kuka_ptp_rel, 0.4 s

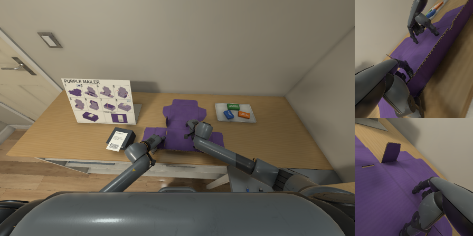R joints 14 36 -57 100 1 -52 57, 500 -86 17, 1 2 -100, 97 22 1, 60, tips 16 -6 123, 28 96 125, 6 43 75, -13 40 67. L joints -15 34 -41 114 -1 -38 22, 399 118 8, 10 -4 -99, -87 49 -11, 28, tips 18 -16 107, 27 -77 109, 6 -44 75, -13 -40 67. Torso joints 767. Base. Head 0 55. Camera 116 1 711, 58 0 -82, 0 -100 0

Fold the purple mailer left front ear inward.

R: PTP_REL {A1 -0.07, A2 0.07, A3 0.03, A4 0.08, A5 -0.01, A6 0.05, A7 0.01}
R: GRIP(42.4)
R: SET_thumb({thumb_x 1.2, thumb_y 0.3, thumb_z -0.7})
R: SET_index({index_x 0.0, index_y -0.3, index_z -0.9})
L: PTP_REL {A1 12.05, A2 9.77, A3 -6.64, A4 -0.34, A5 17.34, A6 5.32, A7 -9.33}
L: GRIP(28.3)
L: SET_thumb({thumb_x -0.4, thumb_y 1.2, thumb_z 0.3})
